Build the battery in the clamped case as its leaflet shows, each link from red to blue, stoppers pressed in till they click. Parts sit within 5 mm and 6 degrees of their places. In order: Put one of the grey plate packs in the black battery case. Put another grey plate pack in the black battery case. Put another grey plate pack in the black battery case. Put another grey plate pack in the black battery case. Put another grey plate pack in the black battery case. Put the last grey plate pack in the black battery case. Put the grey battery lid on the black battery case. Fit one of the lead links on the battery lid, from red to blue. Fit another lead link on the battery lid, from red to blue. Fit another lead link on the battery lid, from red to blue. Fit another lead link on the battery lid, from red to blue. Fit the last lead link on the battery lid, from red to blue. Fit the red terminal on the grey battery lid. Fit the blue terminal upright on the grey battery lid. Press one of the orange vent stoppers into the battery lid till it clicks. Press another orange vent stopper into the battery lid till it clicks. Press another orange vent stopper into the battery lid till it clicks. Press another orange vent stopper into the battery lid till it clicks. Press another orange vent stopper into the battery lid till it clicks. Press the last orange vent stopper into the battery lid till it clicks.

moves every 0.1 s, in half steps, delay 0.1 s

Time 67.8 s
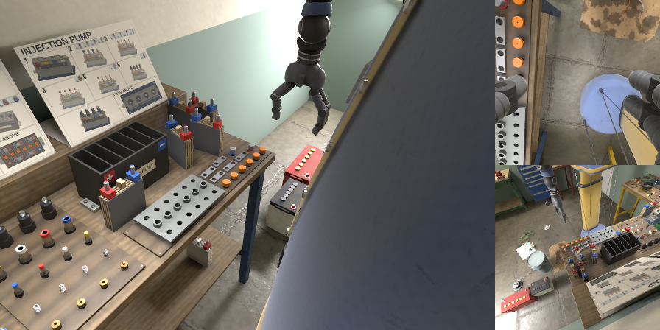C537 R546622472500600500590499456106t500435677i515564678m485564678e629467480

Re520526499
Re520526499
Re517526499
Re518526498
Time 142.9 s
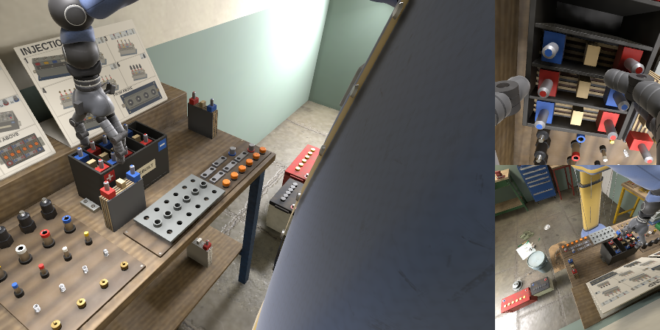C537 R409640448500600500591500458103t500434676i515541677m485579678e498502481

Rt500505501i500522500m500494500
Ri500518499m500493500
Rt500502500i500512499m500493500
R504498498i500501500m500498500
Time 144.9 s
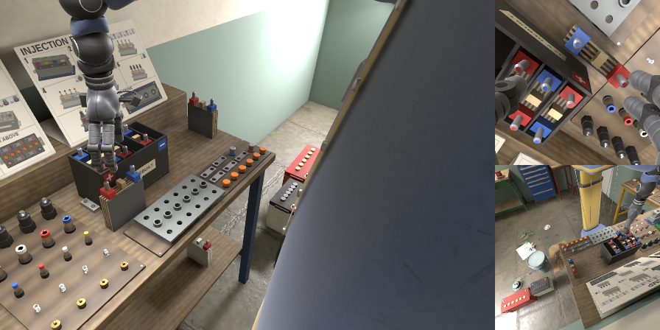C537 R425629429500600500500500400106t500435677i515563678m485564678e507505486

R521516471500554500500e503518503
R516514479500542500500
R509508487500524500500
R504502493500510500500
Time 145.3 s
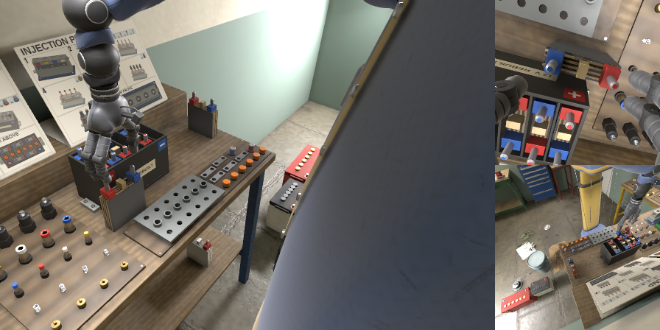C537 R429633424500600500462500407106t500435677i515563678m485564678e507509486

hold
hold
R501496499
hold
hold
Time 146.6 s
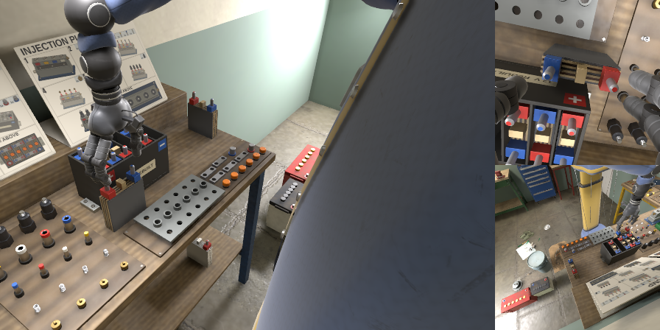C537 R430635423500600500458500409106t500435677i515563678m485564678e507510486

R504534490
R504532493
R503522494
R501508496
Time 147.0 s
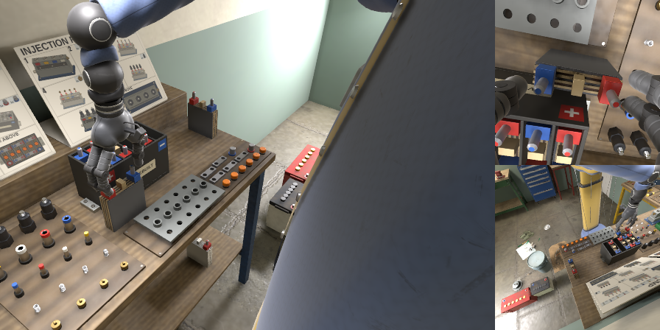C537 R431642422500600500457500409106t500435677i515563678m485564678e506514485

R501500496500500500500
hold
hold
R501498499
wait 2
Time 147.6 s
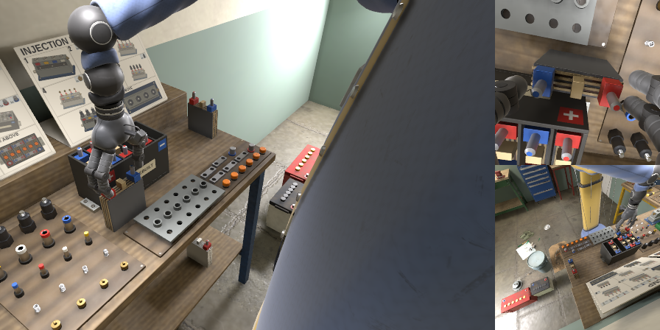C537 R431643422500600500457500409106t500435677i515563678m485564678e506515485

R500498497
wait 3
Rt500513500i500491500m500491500
Rt500516500i500487500m500488500
Rt500513500i500488500m500488500
Rt500494500i500488500m500500501
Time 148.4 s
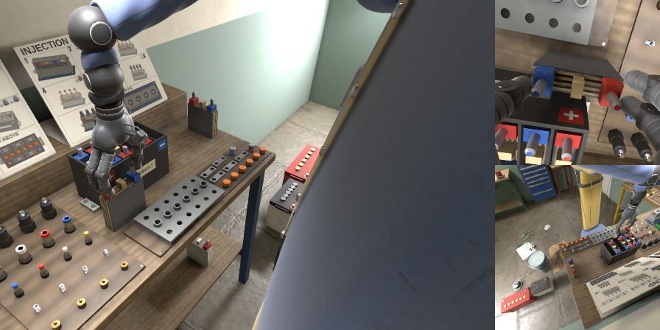C537 R430643422500600500457500409091t500443677i515556678m485557678e506515485

R501498496i500488500m500500501
Ri500488500m500499500
Rt500501499i500494500m500501499
Rt500516499i500494499m500490499
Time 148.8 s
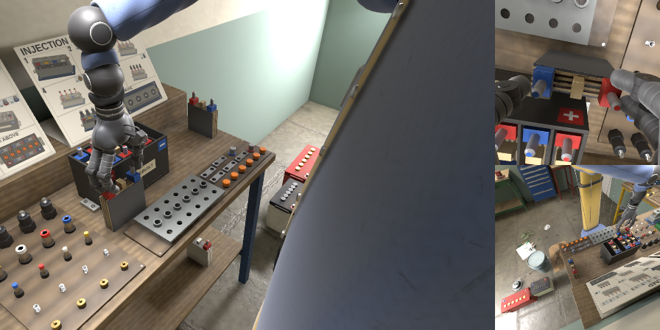C537 R430643422500600500458500409089t500438677i515542678m485558679e506516485

Rt500530497i500485497m500479499
Rt500537494i500478494m500471497
Rm500470497
Rt500536493i500486497m500463495
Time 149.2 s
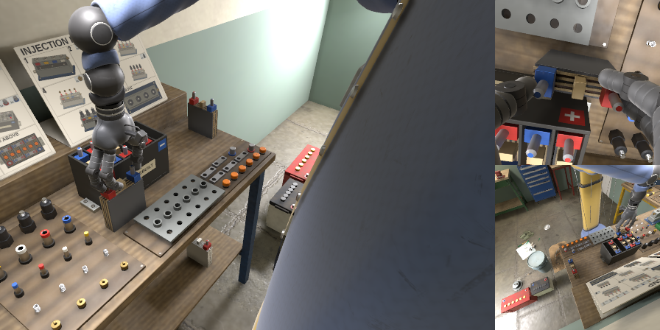C537 R431643422500600500457500410073t500447676i515527675m485558678e506516485

Rm500459494
Rt500533493
hold
hold
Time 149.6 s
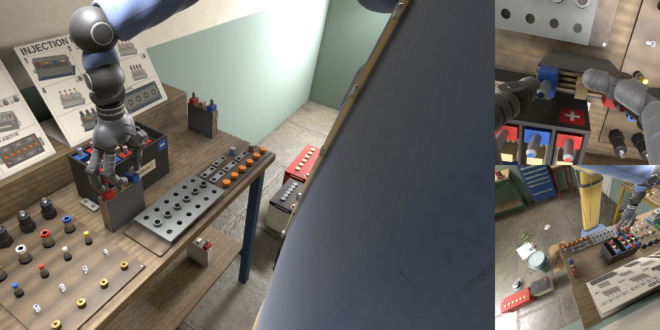C537 R431643422500600500457500410065t500450676i515513672m485560678e506516485

R500494494
R500490494
R500482494
R498464496e501480501
R498442496
R498420496
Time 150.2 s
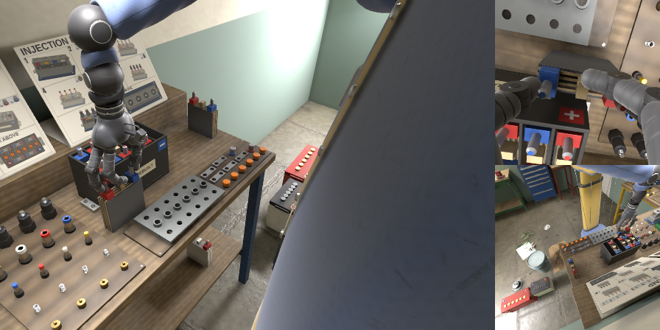C537 R431641422500600500457500410064t500451677i515513672m485561678e506514485

R501398496
R500384497
R500380497e517430505
R499384501500502500500e517436502
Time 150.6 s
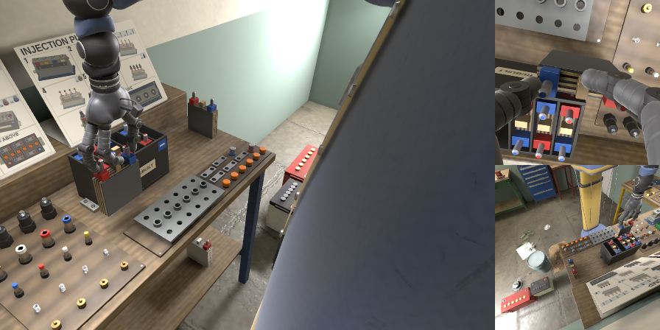C537 R431623422500600500458500409064t500451677i515513672m485562678e509505487

R496388504500508500500e517446502
R495402512500518497500e517440502
R492420523500530497500e511426494
R492440539501544499500t500530493m500456493e517414491
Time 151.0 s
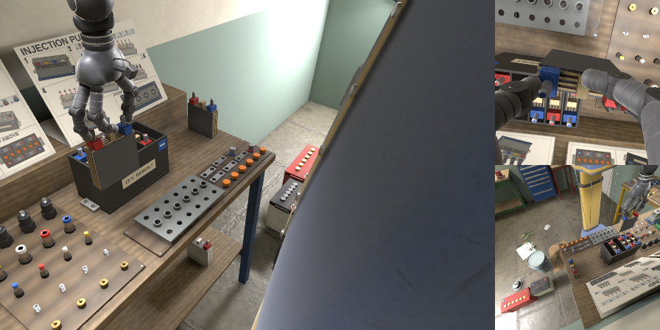C537 R430603423500600500452500412064t500452677i515513672m485562678e512492487

R488452549500558500500e516416488
R487466559501568499500e520448496
R487478564501576499500e517462496
R486484569503580500500e517474499
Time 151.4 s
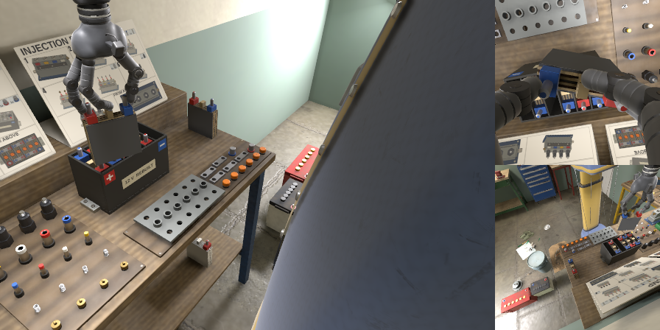C537 R428595433501600500422501437064t500451677i515513672m485562678e515477485

R485482570503580500500e517494505
R486482566501578501500e517512511
R487486564500576500500e515518511
R488490557501570499500e510520509
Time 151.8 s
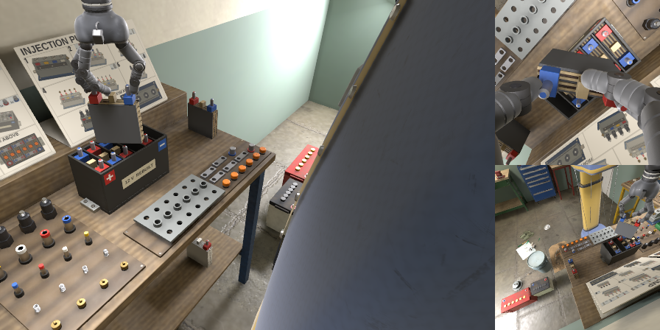C537 R425594448502600499401502490064t500451677i515513672m485562678e519475486

R491500549503558500500e506524508
R492508536503544500500e500522506
R495516523501530501500e499520504
R498520511501518501500e499520504
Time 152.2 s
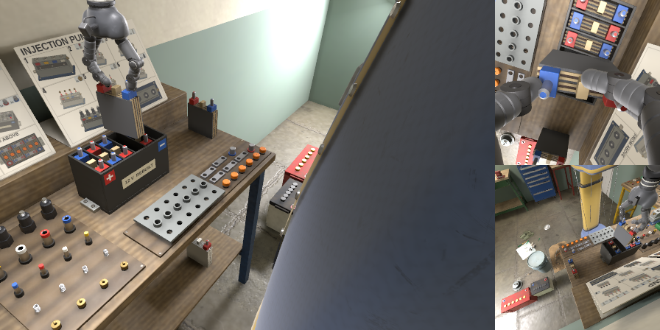C537 R422595459502600497406503533064t500452677i515513672m485562678e520479488

R502518504501508501500e497518503
R501510499e496514502
R503504497e494512500
Re496504499
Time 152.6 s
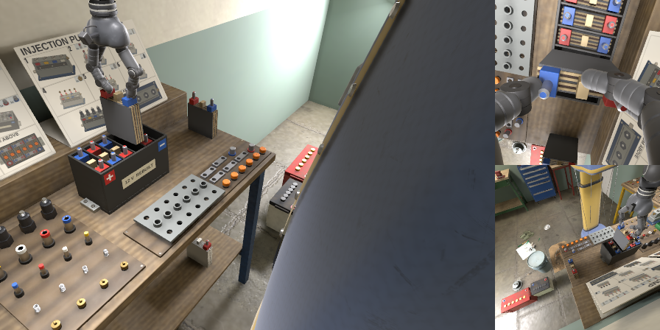C537 R422601461502600497409503541064t500451677i515513672m485562678e520482489

hold
R501488496501502501500
hold
hold
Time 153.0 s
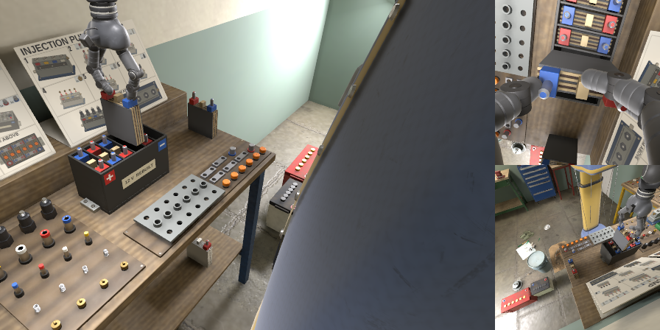C537 R422602462502600497409503541064t500451677i515513672m485562678e520482489

hold
hold
hold
R501486496
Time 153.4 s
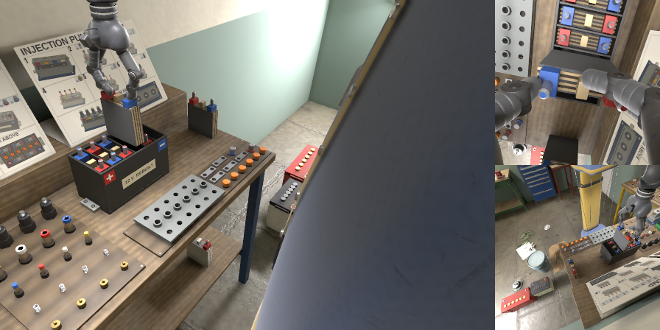C537 R422602461501600497409502542064t500451677i515513672m485562678e520482489

hold
hold
R501490496
hold
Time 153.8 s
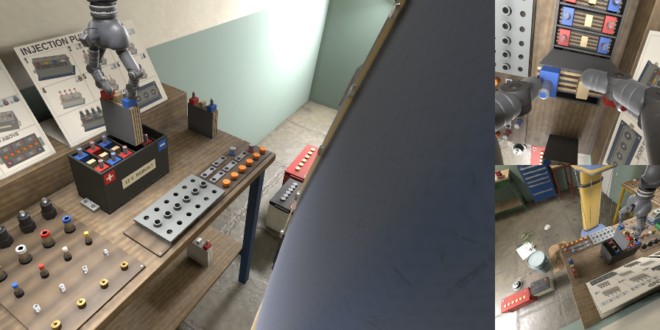C537 R422602461501600497409502542064t500451677i515513672m485562678e520482489

hold
R501488496
hold
hold
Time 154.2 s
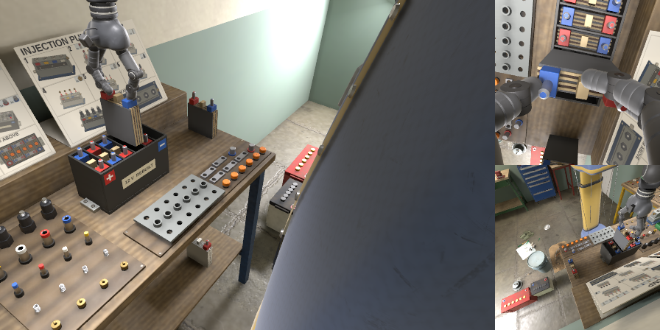C537 R422602461501600497409502542064t500451677i515513672m485562678e520482489

hold
R501492496
R500494497501500499500
R500496497
R500496497
